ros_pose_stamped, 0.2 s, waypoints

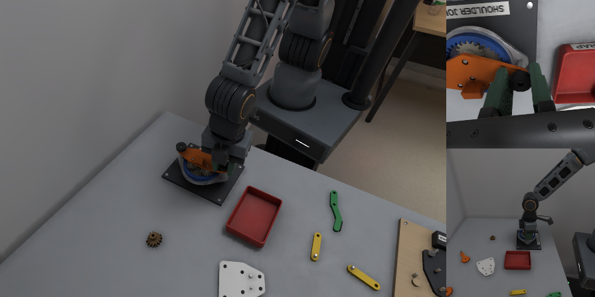R 438 43 78, 0 0 -100, -34 94 0, 24. Base. Camera 758 279 566, -54 -41 -74, -65 76 5
pose: {position: {x: 0.4378, y: 0.0425, z: 0.0780}, orientation: {x: 0.171, y: -0.985, z: 0.001, w: 0.003}}
gripper: {position: 0.0244}
base: {forward: 0.0000, left: 0.0000, turn_left: 0.000}

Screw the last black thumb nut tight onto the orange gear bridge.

pose: {position: {x: 0.4378, y: 0.0426, z: 0.0769}, orientation: {x: 0.171, y: -0.985, z: 0.001, w: 0.003}}
gripper: {position: 0.0394}
base: {forward: 0.0002, left: 0.0000, turn_left: 0.000}
